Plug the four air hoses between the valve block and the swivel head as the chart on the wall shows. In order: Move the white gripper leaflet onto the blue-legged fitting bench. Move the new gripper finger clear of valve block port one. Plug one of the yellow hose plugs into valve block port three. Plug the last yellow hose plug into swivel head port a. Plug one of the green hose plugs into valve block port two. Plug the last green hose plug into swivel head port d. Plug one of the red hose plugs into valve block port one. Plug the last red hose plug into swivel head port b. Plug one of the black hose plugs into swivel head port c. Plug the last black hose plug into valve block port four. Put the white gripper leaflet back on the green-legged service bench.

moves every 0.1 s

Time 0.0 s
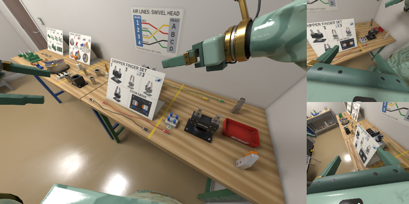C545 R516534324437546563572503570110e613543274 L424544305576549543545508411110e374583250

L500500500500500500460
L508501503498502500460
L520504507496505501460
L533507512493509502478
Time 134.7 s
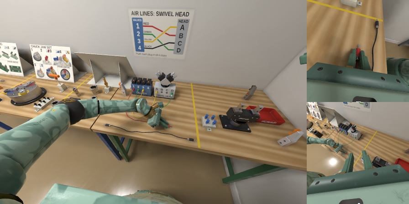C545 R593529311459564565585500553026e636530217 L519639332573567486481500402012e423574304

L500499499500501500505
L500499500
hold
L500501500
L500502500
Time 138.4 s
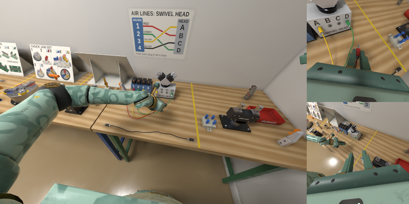C545 R593529311459564565585500553026e636530217 L514616355555567550568500426013e418560308

L496498514500481500500e514499504
L497499511499482500500e524469511
L495499511499482501500e531452513
L492496512500481501500e530464509
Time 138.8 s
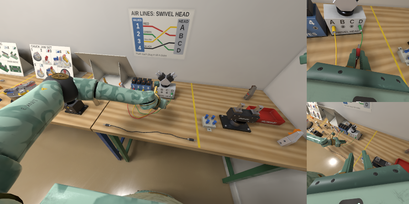C545 R593529312459564565585500553026e636530217 L512615362538567564587499450013e427550311

L492497511500481501500e523484504
L494498511499481501500
L496500513499483501500
L498505517499487500500
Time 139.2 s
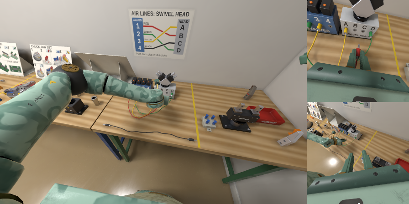C545 R593529312459564565585500553026e636530217 L509614367518568571597500475013e437546312

L501513524500492500500
L504518529
L505513524
L503505515
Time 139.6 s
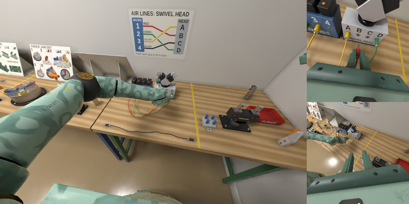C545 R593529311459564565585500553026e636530217 L510620378513568572598500482013e444553312

L502500507
L501499502
L500499501
hold
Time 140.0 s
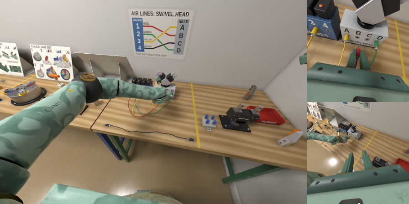C545 R593529311459564565585500553026e636530217 L511620380513568573598500482013e445554312

hold
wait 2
L497501502
L495504506500499500500
L497507512
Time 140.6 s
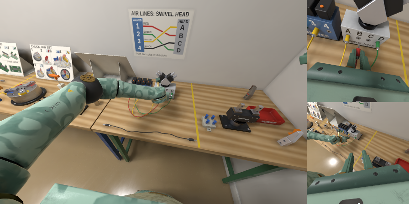C545 R593529312459564565585500553026e636530217 L510621382513568573598500482013e445555311

L501509516
L503508514
L503504509
L501501505
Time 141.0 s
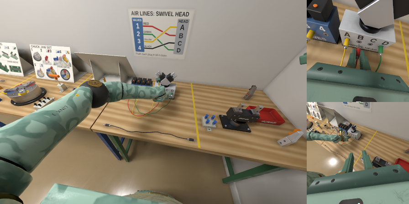C545 R593529311459564565585500553026e636530217 L510624387513568573599500483013e449559310

L501499504
L500499505
L501499506
L501499507
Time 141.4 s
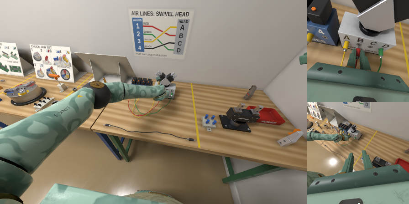C545 R593529311459564565585500553026e636530217 L511624390513568573598500483013e451559310

L502500507
L502499505
hold
hold
